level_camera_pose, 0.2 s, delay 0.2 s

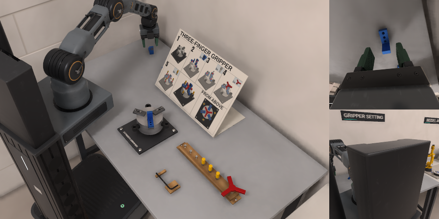R -87 1098 1559, 1 100 1, 99 -1 17, 56. Base. Camera 1162, -1 72 70, 100 1 0
R478775640501600501599499517056 B500500500

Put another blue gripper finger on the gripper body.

R479782640500600501598500519045
